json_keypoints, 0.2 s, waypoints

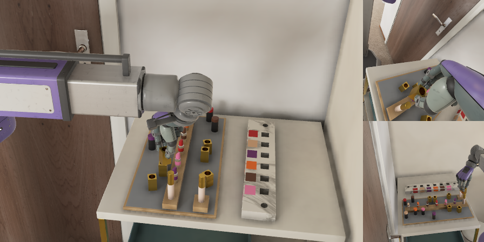R 523 243 981, 0 0 -100, -75 66 0, 17, tips 15 31 122, 23 64 122, 6 63 123, -8 29 68, -17 30 59. Base. Camera 874 -530 1619, -31 77 -55, 93 37 0
{"arm": {"points": [523.2, 243.3, 1100.8, 537.1, 230.4, 980.8, 509.2, 255.2, 980.7], "thumb": [15.2, 31.3, 121.9], "index": [23.2, 64.0, 122.3], "middle": [6.2, 63.3, 123.0], "ring": [-8.1, 28.6, 67.7], "little": [-16.7, 30.4, 58.7]}, "base": [0.0, 0.0, 0.000]}

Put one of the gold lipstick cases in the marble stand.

{"arm": {"points": [613.8, 304.7, 1096.7, 620.1, 294.6, 976.8, 607.2, 313.5, 976.7], "thumb": [16.1, 45.8, 117.0], "index": [22.4, 57.6, 120.7], "middle": [6.1, 55.7, 120.0], "ring": [-8.1, 28.5, 63.1], "little": [-16.4, 31.1, 57.5]}, "base": [0.5, 0.7, 0.001]}
